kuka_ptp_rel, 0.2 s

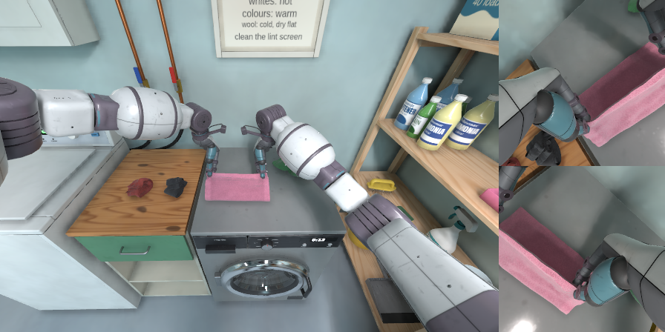R joints 71 16 -46 74 44 -101 30, 777 -54 956, -50 -5 -87, 86 11 -50, 0, tips 21 45 154, 32 63 154, 6 61 155. L joints 111 31 -118 76 97 -61 37, 781 164 961, -49 5 -87, -87 11 49, 0, tips 20 -45 154, 30 -61 154, 6 -61 153. Torso joints 531. Base. Head 0 40. Camera 160 0 1516, 76 0 -64, 0 -100 0

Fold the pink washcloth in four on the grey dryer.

R: PTP_REL {A1 2.01, A2 -2.65, A3 -0.40, A4 -8.37, A5 0.96, A6 0.62, A7 -3.10}
L: PTP_REL {A1 -2.46, A2 -3.81, A3 0.21, A4 -8.38, A5 4.57, A6 -3.10, A7 -5.62}
